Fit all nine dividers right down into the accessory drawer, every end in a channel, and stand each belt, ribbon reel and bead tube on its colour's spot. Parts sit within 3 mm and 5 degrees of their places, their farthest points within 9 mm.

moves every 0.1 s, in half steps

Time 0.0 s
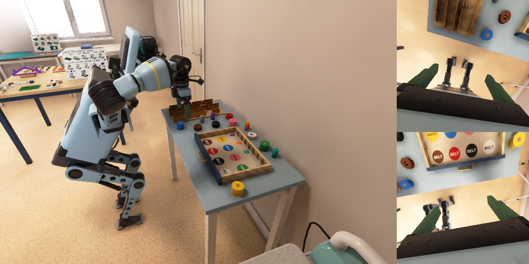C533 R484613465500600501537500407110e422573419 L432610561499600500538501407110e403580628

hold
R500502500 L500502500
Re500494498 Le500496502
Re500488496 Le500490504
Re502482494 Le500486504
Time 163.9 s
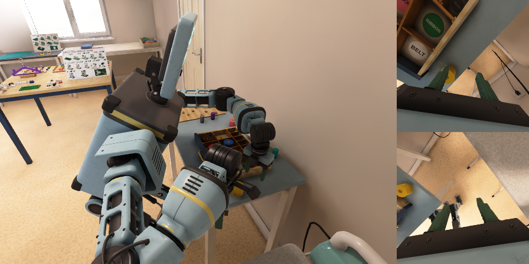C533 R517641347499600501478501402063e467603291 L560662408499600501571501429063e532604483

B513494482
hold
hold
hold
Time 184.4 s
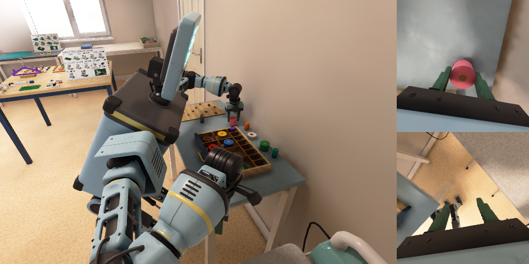C533 R517641345499600501476501403063e466603288 L557674552500600501599500511053e484610574

L500414496
L498416478500504502500
L493430454500508502500
L491452424500512500500
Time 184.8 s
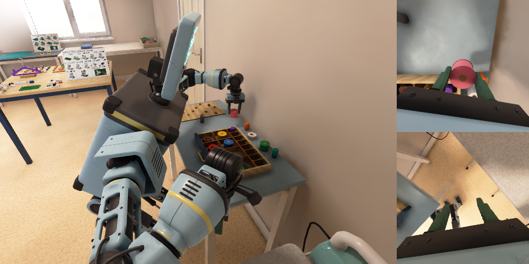C533 R517641345499600501476501403063e466603288 L556658545500600501600500508053e484607573

L490470404500516500500
L490486392500518500500
L488494390498518502500e546488479
L488498390498518502500e548486475
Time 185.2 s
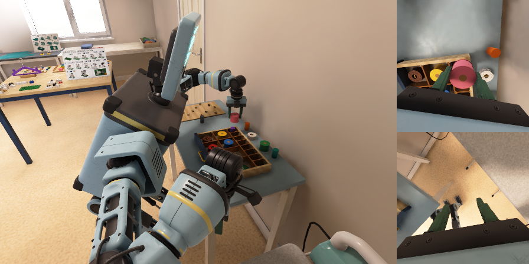C533 R517641345499600501476501403063e466603288 L554655525499600501600501496053e492605570

L488500390498518500500e554490469
L488502390500518500500e557492465
L488500390500518500500
L488498390498518500500
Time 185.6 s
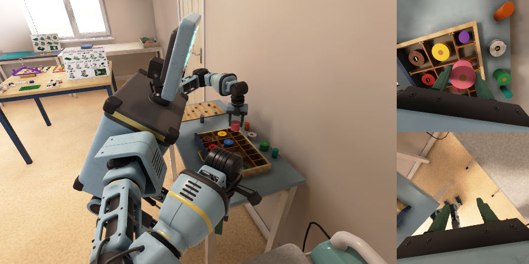C533 R516641345499600501477501403063e466604288 L552655501499600501598501483053e505603562

L488500390498518500500
L488506390500518500500
L488510392500516500500e563494431
L490522400498516500500e555498431
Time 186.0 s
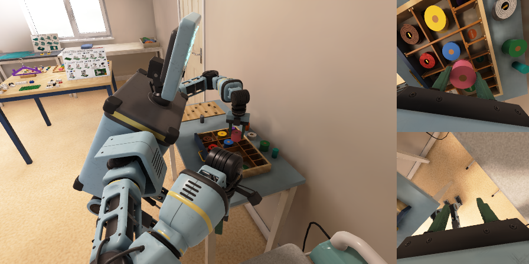C533 R517640345499600501476501403063e466603288 L549656475499600501595501469053e519602548

L491534416498514500500
L493542450498508500500
L498538480
L500524496
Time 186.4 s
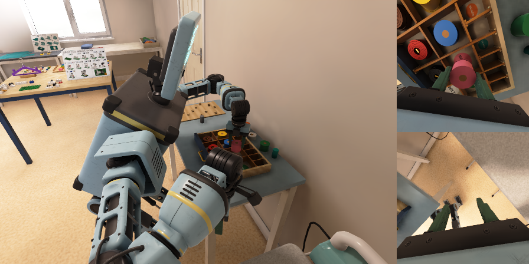C533 R517641345499600501476501403063e466603288 L548664466499600500593501464053e525606540

L500510500
hold
hold
L500512502502502500500
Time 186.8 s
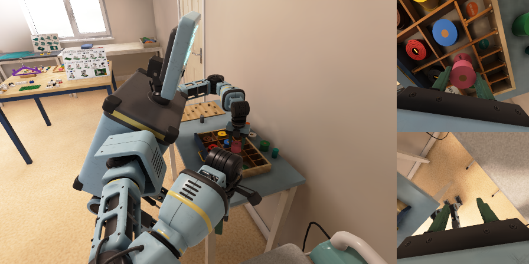C533 R516641345499600501476501403063e466603288 L548665466499600500593500464053e526606540

L500526502
L500538502
L502544502
L500542500
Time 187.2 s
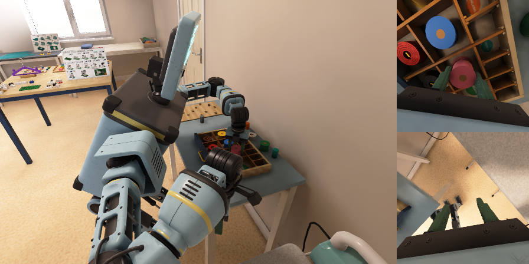C533 R517641345499600501476501403063e466603288 L548674466499600501593501463053e526610539

L500532500
L500522500
L502514500500500498510
L500506500500500500509e502496498
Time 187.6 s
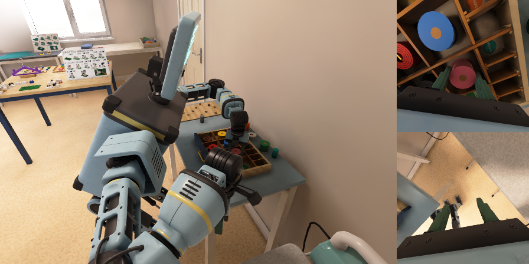C533 R516641345499600501476501403063e466603288 L548678466500600501593500463060e526613539

hold
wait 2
L500500500
hold
hold
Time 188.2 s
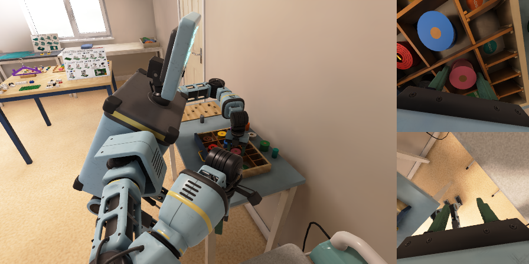C533 R517640345499600501476501403063e466603288 L548678466499600501593501463062e526612539

L500486500
L500466500
L500442500
L496426506500504500484
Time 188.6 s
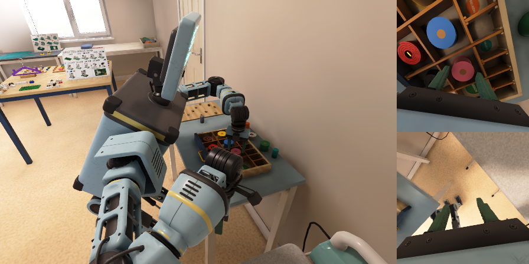C533 R517641345499600501476501403063e466603288 L548669466500600500593501463060e526609539

L490430528500516500500
L481446554500528500500e465472549
L473468578500540500500e447480567
L467482593502548500500
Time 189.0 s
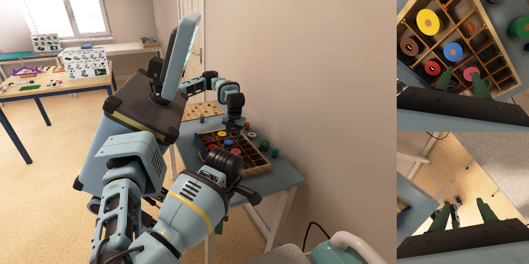C533 R517641345499600501476501403063e466603288 L543659479500600500581500442046e518603549

L464494599502550500500
L462498599500552502500
L462500597500552502500
L462500597502552500500
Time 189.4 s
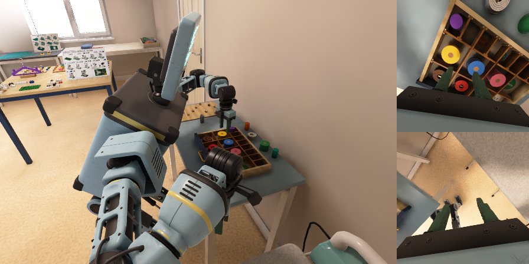C533 R517641345499600501476501403063e466603288 L536658498500600500557500418046e500605566

L462500597502552500500
L460500597500552502500
L458502597500552502500
L458502597502554500500
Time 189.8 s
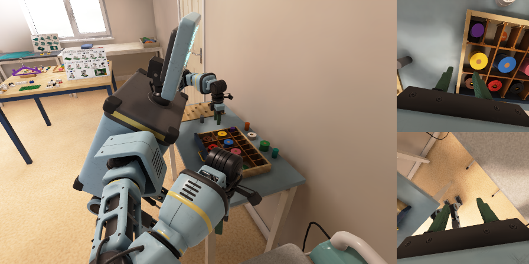C533 R517641345499600501476501403063e466603288 L526658521500600500517500401046e476608576

L458500595502554500500
L455500593500552502500
Re500500498 L456500595500552502500e394514504
L454502595502554500500e402518498
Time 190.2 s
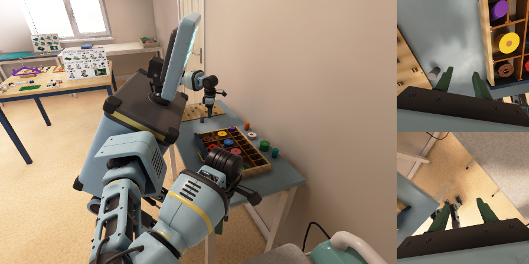C533 R516641345499600501476501403063e466603288 L516658541499600500478500402046e452610579

L453506593502554500500
L453512591500552500500
L455522583500548500500
L461532571502542500500e440510485
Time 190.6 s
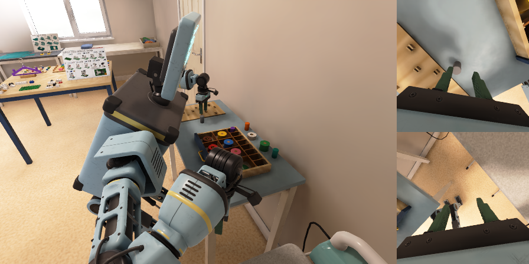C533 R516641345499600501476501403063e466603288 L506662560500600500445499417046e432612576

L475536546502526502500
L490534520500512500500
L498522506
L500508500
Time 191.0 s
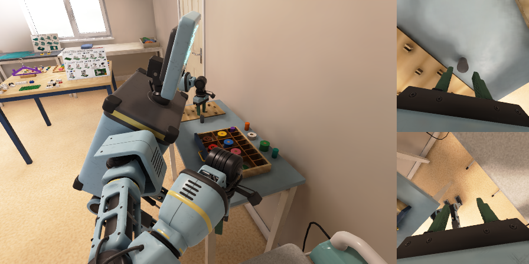C533 R517641345499600501476501403063e466603288 L504668564500600500438499422046e428613574

hold
hold
hold
Re502508500 L502510500e504510500
L504522498
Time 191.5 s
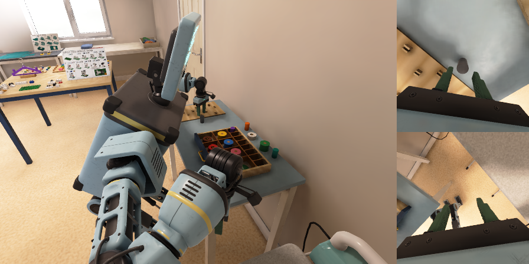C533 R516641345499600501477501403063e466603288 L504669564500600500438500422046e428613574

L506530498
L506532498502500500500
L504530498
L502524498
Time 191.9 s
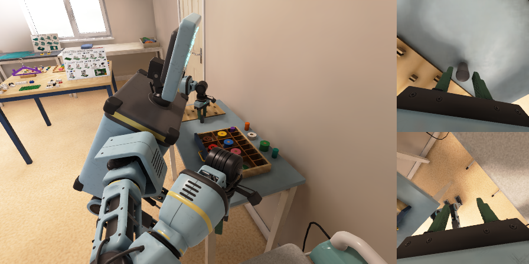C533 R517640345499600501477501403063e466604288 L505675564499600501438500422046e429613575

L500516500
L498510500
hold
L500500500
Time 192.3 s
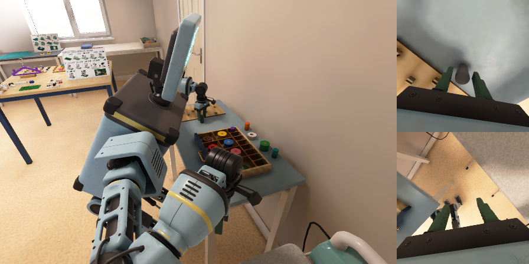C533 R517641345499600501477501403063e466604288 L505678564500600501438500422046e429613575

L500500500500500500480
hold
L500500500
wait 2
L500500500500500500496
hold
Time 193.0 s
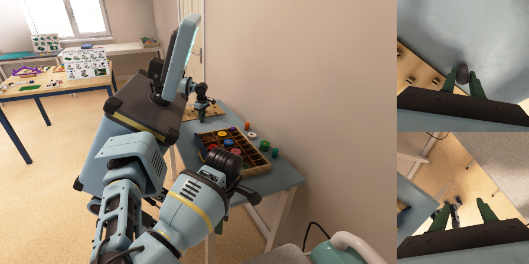C533 R517641345499600501476501403063e466604288 L505678564500600501438500422029e430613575

hold
L500482500
L500460500e500506498
L500434500e498510498
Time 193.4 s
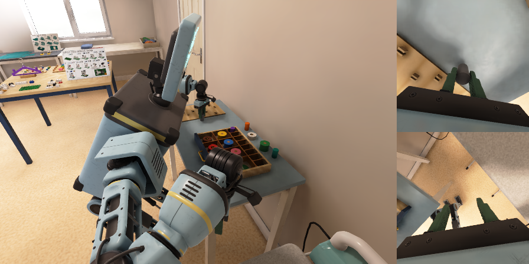C533 R517641345499600501476501403063e466604288 L505672564499600501438500422028e429613575

L502414496
L514418478500504500500
L527434454500508502500
L541456429498510502500
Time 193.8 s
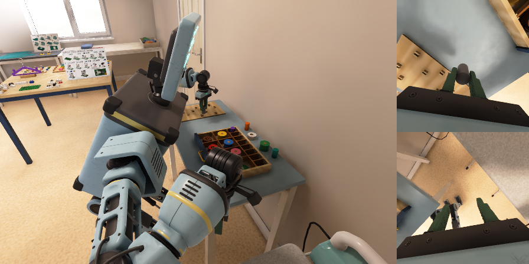C533 R516641345499600501476501403063e466603288 L509655557499600501435500424028e434613576

L551474411498512500500e590492517
L556488403500514500500e602492512
L558494403500514500500
L556498403498514500500
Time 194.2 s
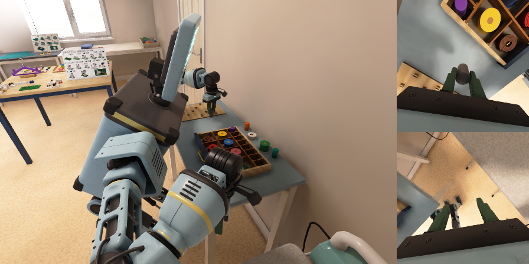C533 R517640345499600501477501403063e466604288 L521653537499600501428500431028e455610579

L556500403498514500500
L556500403500514500500
L556500403500512498500
L558500403498512498500
